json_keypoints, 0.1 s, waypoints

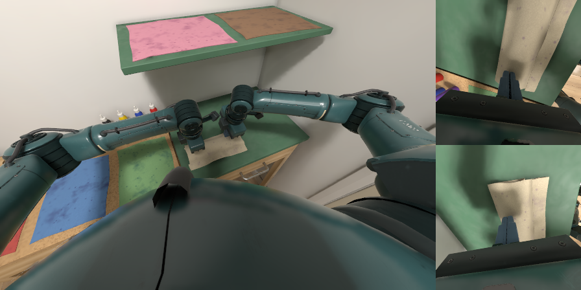R 466 -138 857, 26 9 -96, -95 -17 -27, 0. L 439 -4 857, 27 1 -96, -95 -16 -27, 1. Base. Head -13 54. Camera 100 -16 1308, 57 -13 -81, -22 -97 0
{"right": {"points": [434.1, -147.9, 972.6, 475.2, -135.9, 860.1, 456.2, -139.2, 854.6]}, "left": {"points": [406.3, -4.3, 972.5, 429.0, -5.4, 854.2, 449.2, -1.9, 860.0]}, "base": [0.0, 0.0, 0.000], "head": [-0.226, 0.945]}

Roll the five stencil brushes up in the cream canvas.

{"right": {"points": [435.9, -147.1, 973.0, 487.2, -133.4, 862.9, 443.4, -141.1, 851.2]}, "left": {"points": [409.2, -4.3, 973.0, 416.6, -7.7, 851.0, 460.9, -0.2, 862.3]}}
